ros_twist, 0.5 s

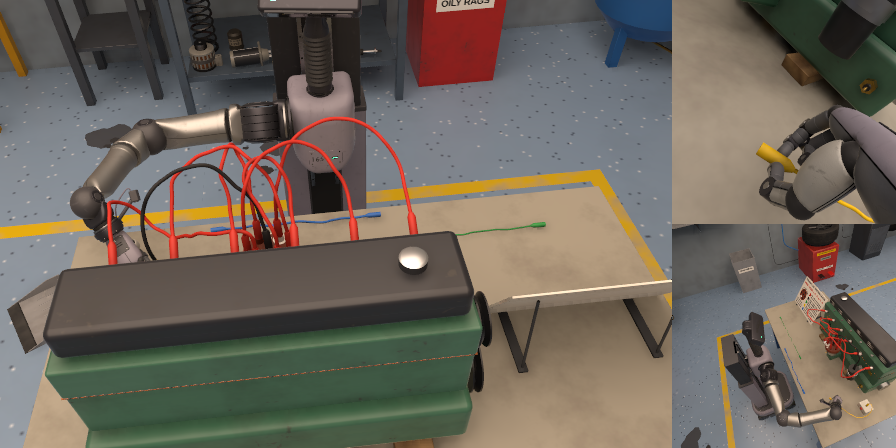R 415 -427 54, -15 31 -94, 93 37 -3, 2, tips 15 28 90, 15 47 92, 6 38 53, -8 36 48. Base. Camera 1334 -49 1102, -69 4 -72, 9 100 -4

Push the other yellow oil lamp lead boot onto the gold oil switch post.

twist: {linear: {x: 0.054, y: 0.004, z: 0.008}, angular: {x: 0.01, y: 0.05, z: -0.72}}
gripper: {position: 0.001}
thumb: {thumb_x: 0.000, thumb_y: 0.000, thumb_z: 0.000}
index: {index_x: 0.000, index_y: 0.000, index_z: 0.000}
middle: {middle_x: 0.000, middle_y: 0.000, middle_z: 0.000}
ring: {ring_x: 0.000, ring_y: 0.000, ring_z: 0.000}
cmd_vel: {linear: {x: 0.000, y: 0.000}, angular: {z: 0.000}}
